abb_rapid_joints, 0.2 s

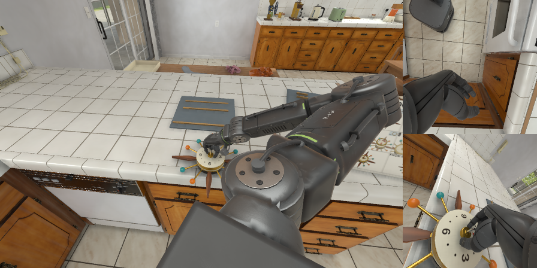R joints 73 121 -112 124 50 -20 35, 271 -493 67, 0 0 -100, 99 -15 0, 14, tips 13 21 104, 12 58 105, 6 37 59, -8 33 53, -18 34 48. L joints 11 97 -30 83 73 -62 -110, 382 714 170, 28 85 -44, 16 41 90, 21, tips 10 -18 104, 17 -47 105, 0 -56 107, -8 -34 51, -18 -31 46. Torso joints 849. Base. Head -62 43. Camera 90 -73 604, 35 -64 -68, -88 -47 0
T_ROB_R: MoveAbsJ [72.7,121.1,-112.0,124.0,50.4,-20.4,35.3], vmax, fine, tool0;
T_ROB_R: g_MoveTo 13.6;
T_ROB_R: Set_thumb [12.8,21.3,104.4];
T_ROB_R: Set_index [12.1,57.5,105.4];
T_ROB_R: Set_middle [5.7,37.4,59.1];
T_ROB_R: Set_ring [-8.1,33.4,53.2];
T_ROB_R: Set_little [-17.8,33.5,48.4];
T_ROB_L: MoveAbsJ [11.1,97.4,-29.9,82.7,73.0,-61.8,-110.1], vmax, fine, tool0;
T_ROB_L: g_MoveTo 20.7;
T_ROB_L: Set_thumb [9.6,-18.2,104.2];
T_ROB_L: Set_index [17.3,-47.4,105.0];
T_ROB_L: Set_middle [0.0,-55.6,107.2];
T_ROB_L: Set_ring [-8.2,-33.6,51.3];
T_ROB_L: Set_little [-17.6,-31.4,46.2];
Set_torso [848.7];
Set_base [0.0,0.0,0.0];
Set_head [-61.8,43.0];

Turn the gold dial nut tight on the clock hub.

T_ROB_R: g_MoveTo 13.8;
T_ROB_R: Set_thumb [1.8,22.3,104.4];
T_ROB_R: Set_index [22.2,56.5,105.4];
T_ROB_R: Set_middle [5.6,37.4,58.7];
T_ROB_R: Set_ring [-8.1,33.4,52.4];
T_ROB_R: Set_little [-17.5,33.5,48.1];
T_ROB_L: g_MoveTo 21.0;
T_ROB_L: Set_thumb [10.4,-18.4,104.0];
T_ROB_L: Set_middle [0.0,-55.8,107.3];
T_ROB_L: Set_ring [-8.3,-33.8,51.7];
T_ROB_L: Set_little [-16.8,-32.2,46.0];
Set_base [0.0,0.1,0.0];
